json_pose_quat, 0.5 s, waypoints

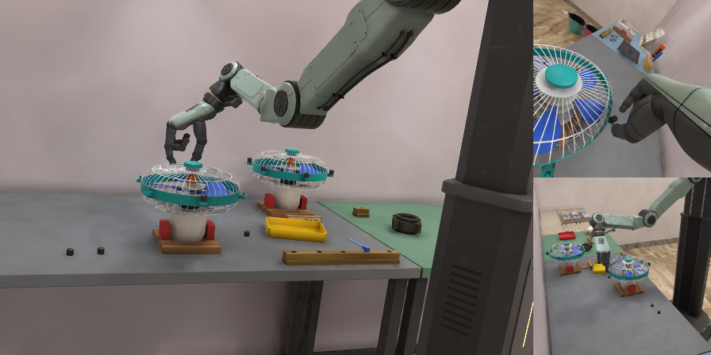R 750 -127 187, 0 0 -100, 56 83 0, 17, tips 20 31 149, 20 82 150, 8 52 89, -14 48 80. Base. Camera -369 885 466, 62 -76 -20, -75 -65 12
{"arm": {"position": [0.750, -0.127, 0.187], "rotation": [0.002, -0.294, -0.956, -0.001], "gripper": 0.017, "thumb": [0.020, 0.031, 0.149], "index": [0.020, 0.082, 0.150], "middle": [0.008, 0.052, 0.089], "ring": [-0.014, 0.048, 0.080]}, "base": [0.000, 0.000, 0.000]}

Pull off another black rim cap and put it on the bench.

{"arm": {"position": [0.747, -0.124, 0.165], "rotation": [0.002, -0.305, -0.952, -0.001], "gripper": 0.007, "thumb": [0.019, 0.039, 0.149], "index": [0.020, 0.076, 0.150], "middle": [0.008, 0.052, 0.090]}}
